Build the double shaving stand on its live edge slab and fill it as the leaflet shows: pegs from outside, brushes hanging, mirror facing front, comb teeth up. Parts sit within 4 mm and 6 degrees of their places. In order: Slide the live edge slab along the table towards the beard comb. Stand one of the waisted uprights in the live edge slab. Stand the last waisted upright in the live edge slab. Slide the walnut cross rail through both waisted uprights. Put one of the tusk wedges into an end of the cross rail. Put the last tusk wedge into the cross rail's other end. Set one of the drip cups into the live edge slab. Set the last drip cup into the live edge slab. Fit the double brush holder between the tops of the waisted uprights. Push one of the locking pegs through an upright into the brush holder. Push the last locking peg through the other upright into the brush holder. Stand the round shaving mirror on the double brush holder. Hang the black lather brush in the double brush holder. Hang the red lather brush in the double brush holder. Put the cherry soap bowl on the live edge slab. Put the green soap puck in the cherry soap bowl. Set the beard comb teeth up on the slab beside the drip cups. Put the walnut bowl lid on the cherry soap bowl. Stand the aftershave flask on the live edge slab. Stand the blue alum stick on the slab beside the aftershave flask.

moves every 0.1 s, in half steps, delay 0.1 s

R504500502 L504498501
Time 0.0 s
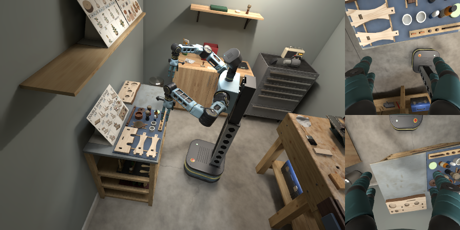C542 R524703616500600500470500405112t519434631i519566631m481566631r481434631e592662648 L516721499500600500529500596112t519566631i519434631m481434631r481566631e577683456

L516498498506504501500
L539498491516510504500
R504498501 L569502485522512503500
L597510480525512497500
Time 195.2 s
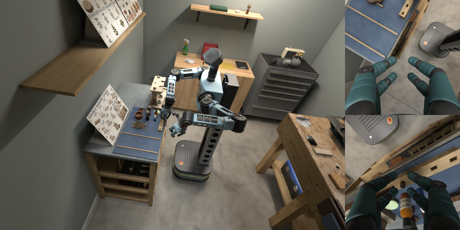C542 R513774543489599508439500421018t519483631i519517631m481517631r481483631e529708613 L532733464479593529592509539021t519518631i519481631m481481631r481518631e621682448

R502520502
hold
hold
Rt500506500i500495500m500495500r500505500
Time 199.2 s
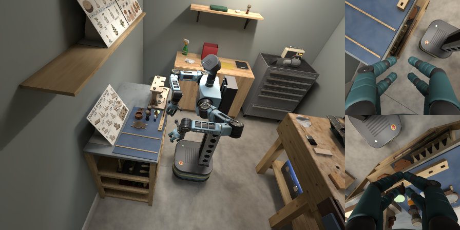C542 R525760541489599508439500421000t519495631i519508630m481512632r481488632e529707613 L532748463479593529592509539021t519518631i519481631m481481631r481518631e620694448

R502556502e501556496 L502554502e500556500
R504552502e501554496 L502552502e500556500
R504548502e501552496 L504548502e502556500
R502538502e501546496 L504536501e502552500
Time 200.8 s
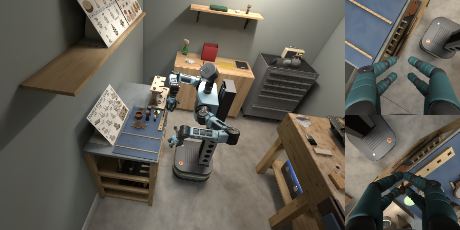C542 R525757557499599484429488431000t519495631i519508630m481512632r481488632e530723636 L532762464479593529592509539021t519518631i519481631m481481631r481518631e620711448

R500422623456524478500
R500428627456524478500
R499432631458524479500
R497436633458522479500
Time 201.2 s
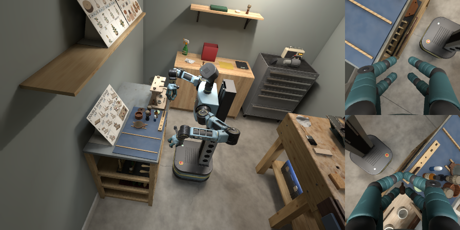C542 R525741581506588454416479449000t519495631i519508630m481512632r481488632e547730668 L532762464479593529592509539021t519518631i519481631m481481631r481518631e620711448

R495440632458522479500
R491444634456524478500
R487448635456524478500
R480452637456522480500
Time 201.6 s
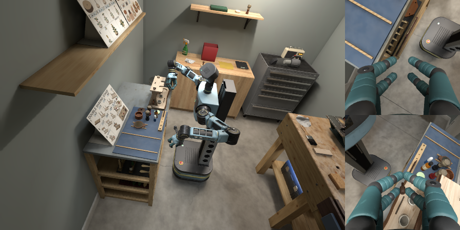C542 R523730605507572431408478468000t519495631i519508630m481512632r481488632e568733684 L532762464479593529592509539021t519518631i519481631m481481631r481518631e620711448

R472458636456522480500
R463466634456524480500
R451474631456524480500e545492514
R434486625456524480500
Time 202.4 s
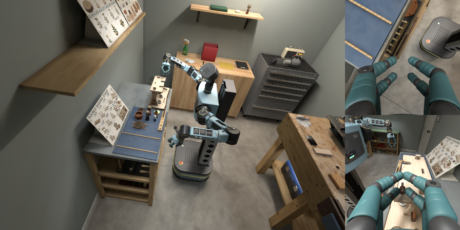C542 R502723646494525403400494504000t519495631i519508630m481512632r481488632e575736686 L532762464478593528592509539021t519518631i519481631m481481631r481518631e620711448

R432524528475514489500
R460516513
R481508504494506497500
hold
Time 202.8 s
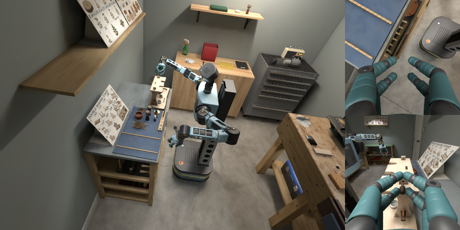C542 R493726650490514402401500510000t519495631i519508630m481512632r481488632e569739683 L532762464479593528592509539021t519518631i519481631m481481631r481518631e620711448

hold
hold
hold
hold
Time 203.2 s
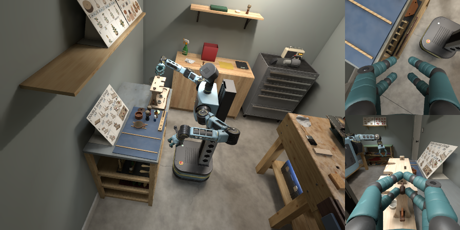C542 R492727650489514402401500511000t519495631i519508630m481512632r481488632e569739683 L532762464479593528592509539021t519518631i519481631m481481631r481518631e620711448

R502498498
hold
hold
hold
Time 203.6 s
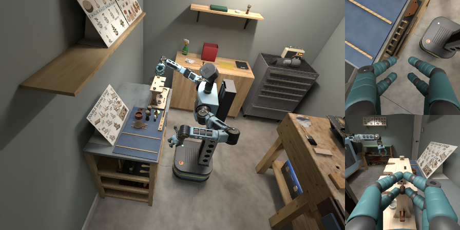C542 R492726650489514402401500512000t519495631i519508630m481512632r481488632e569739683 L532762464479593528592509539021t519518631i519481631m481481631r481518631e620711448

R502500496
R503500492
R504502488
R504502486502500500500
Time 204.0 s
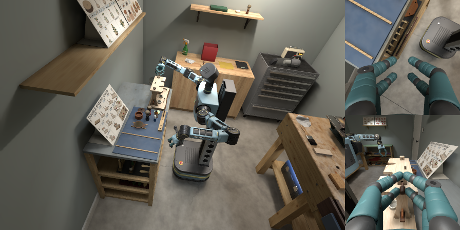C542 R492727649489514402401500511000t519495631i519508630m481512632r481488632e569740683 L532762464479593528592509539021t519518631i519481631m481481631r481518631e620711448

R502500486
R502498486
R500498486
R500500486
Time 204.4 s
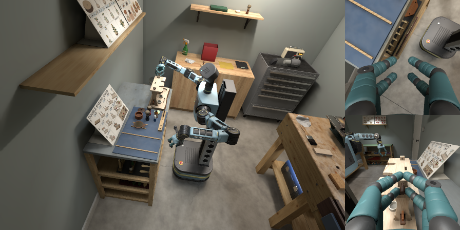C542 R492727647489515402401500511000t519495631i519508630m481512632r481488632e570740683 L532762464479593528592509539021t519518631i519481631m481481631r481518631e620711448

R500500486
R502500486
R501498490
R503498494
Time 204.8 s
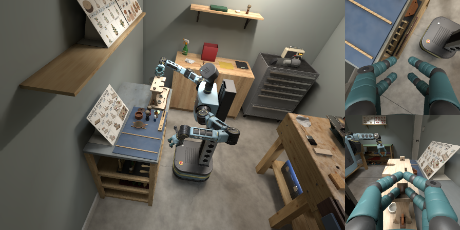C542 R492727644489515402401500511000t519495631i519508630m481512632r481488632e570740683 L532762464479593528592509539021t519518631i519481631m481481631r481518631e620711448

hold
hold
hold
Rt500500499i500498499m500495498r500505498
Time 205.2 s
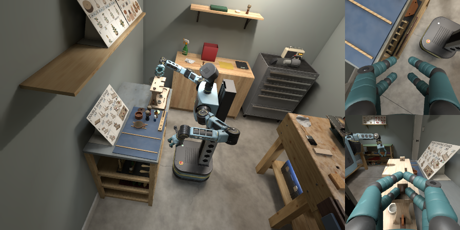C542 R492727644489515402401500511000t519495631i519508630m481512632r481488632e570740683 L532762464479593528592509539021t519518631i519481631m481481631r481518631e620711448

Rt500494500i500504500m500500499r500500499
Rt500488501i500509501m500505500r500495500
Rt500488501i500510501m500506500r500494500
hold
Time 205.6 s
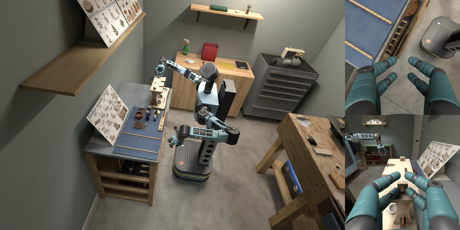C542 R492727644489515402401500511014t519485631i519515631m481516631r481484631e570740683 L532762464479593528592509539021t519518631i519481631m481481631r481518631e620711448

hold
hold
hold
hold
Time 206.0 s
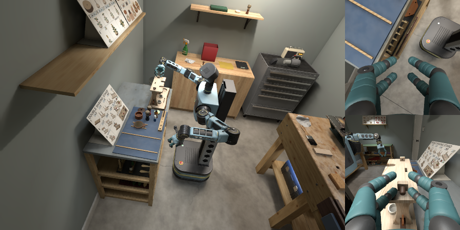C542 R492727644489515402401500511021t519481631i519518631m481519632r481481631e570740683 L532762464479593528592509539021t519518631i519481631m481481631r481518631e620711448

R504496519
R505492539
R507488557
R508480562
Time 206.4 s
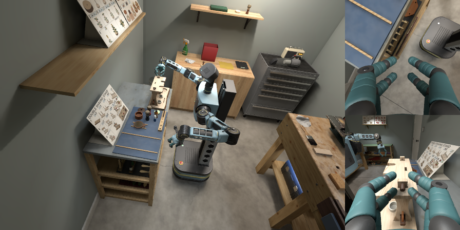C542 R492726648489515402401500512021t519481631i519519631m481519632r481481631e570740683 L532762464479593528592509539021t519518631i519481631m481481631r481518631e620711448

R506458547
R505436525
R503432504
R503444494
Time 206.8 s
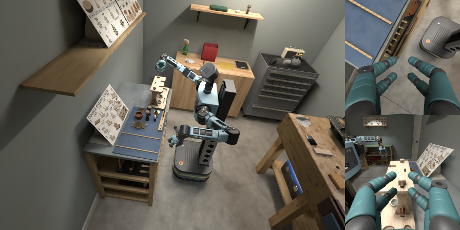C542 R493718656489515402401500511021t519481631i519519631m481519632r481481631e566737682 L532762464479593528592509539021t519518631i519481631m481481631r481518631e620711448

R501466494
hold
hold
hold
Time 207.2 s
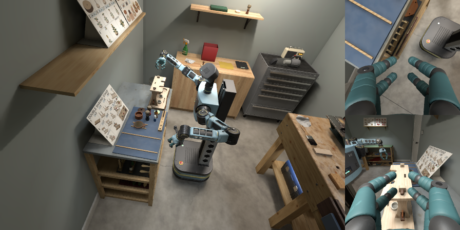C542 R493713655489515402401500511021t519481631i519519631m481519632r481481631e564734682 L532762464479593528592509539021t519518631i519481631m481481631r481518631e620711448

hold
B500502500
B500508500
R502498496 B500517500
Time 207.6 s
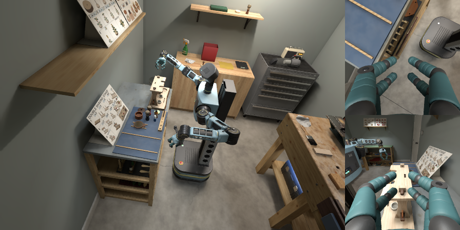C542 R493713655489515402401500511021t519481631i519519631m481519632r481481631e564734681 L532761463479594528592509539021t519518631i519481631m481481631r481518631e620711447

B500527501
B500535501
B499543501
B499550501
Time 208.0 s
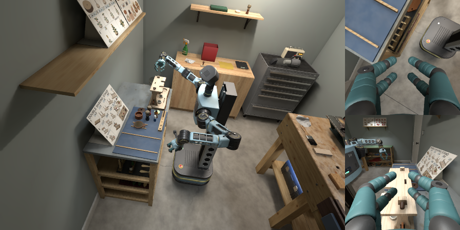C542 R491713639489515402401500511021t519481631i519519631m481519632r481481631e562734666 L531762448479593528592509539021t519518631i519481631m481481631r481518631e619711432

B500555501
B500560501
B499565501
B499567501
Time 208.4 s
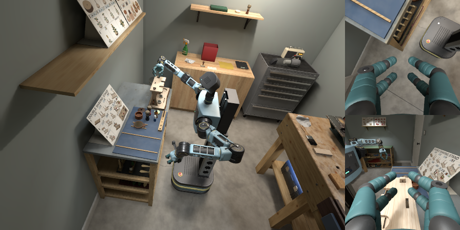C542 R488713613489515402401500511021t519481631i519519631m481519632r481481631e560734640 L529762422478594528592509539021t519518631i519481631m481481631r481518631e617711406

R504496497500500500500 B500568501
B500569501
B500568501
B499566501
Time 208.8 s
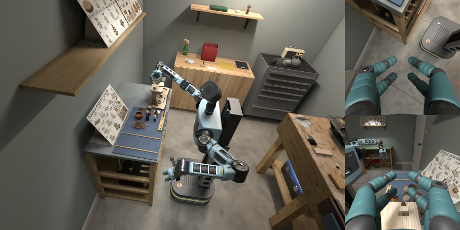C542 R486713586489515402401500511021t519481631i519519631m481519632r481481631e557734617 L526762395478593528591509539021t519518631i519481631m481481631r481518631e615711384

B499563501
B500558501
B500552501
B499545501
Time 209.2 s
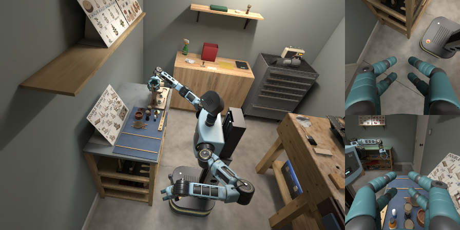C542 R483712559490515402401500510021t519481631i519519631m481519632r481481631e555734590 L525762368478593528591509540021t519518631i519481631m481481631r481518631e613711356

B499538501
B500530500
B500521500
R501502504 B500512500
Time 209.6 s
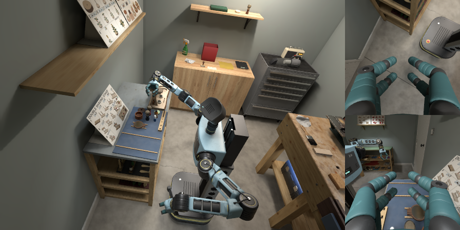C542 R482712542490515402401500510021t519481631i519519631m481519632r481481631e553734571 L523762352478593528591509540021t519518631i519481631m481481631r481518631e612711337

hold
hold
hold
hold
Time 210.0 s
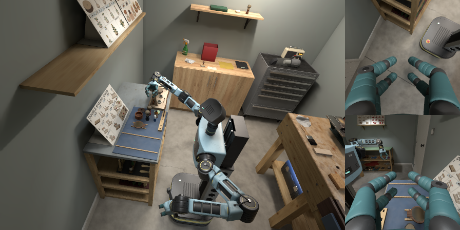C542 R482713542490515402401500510021t519481631i519519631m481519632r481481631e553734570 L523762352478593528591509540021t519518631i519481631m481481631r481518631e612711336

hold
hold
hold
hold
